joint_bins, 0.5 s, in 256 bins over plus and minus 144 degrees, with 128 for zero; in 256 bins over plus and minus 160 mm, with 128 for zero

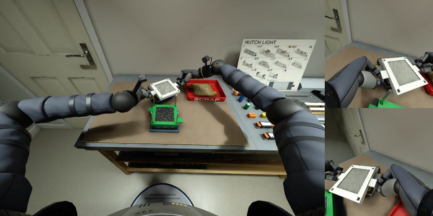R joints 77 35 -74 63 125 -56 -4, 650 -88 84, -34 64 -69, 86 51 4, 0, tips 15 39 125, 17 51 125, 7 44 74, -10 40 66, -21 39 59. L joints 81 43 -91 123 25 -70 138, 563 59 84, 39 -61 -69, -86 -51 -3, 0, tips 15 -39 125, 17 -52 125, 6 -44 73, -10 -40 65, -21 -39 58. Torso joints 615. Base. Head 0 48. Camera 129 0 465, 67 0 -74, 0 -100 0

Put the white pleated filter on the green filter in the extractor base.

128 128 128 128 128 128 128 1 128 128 128 128 128 128 128 128 128 128 128 128 128 128 128 129 128 127 128 129 128 128 1 128 128 128 128 128 128 128 128 128 128 128 128 128 128 128 129 128 128 128 128 128
